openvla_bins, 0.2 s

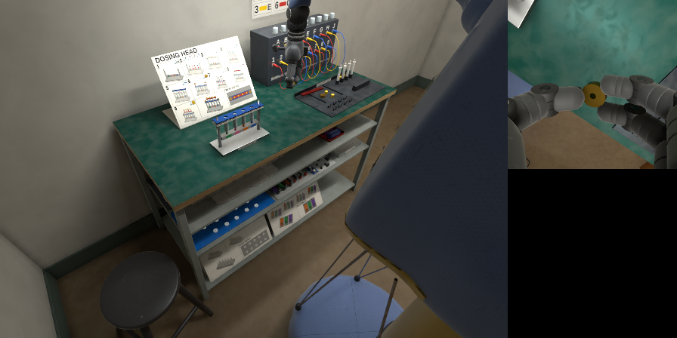R 155 -346 1107, 1 73 69, 28 -66 70, 14, tips 0 -20 158, 15 17 159, -15 16 159. Base. Camera 1474, -1 -73 -68

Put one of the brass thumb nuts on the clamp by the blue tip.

98 141 111 129 108 109 1 128 128 128 128 127 128 128 127 129 128 128 128
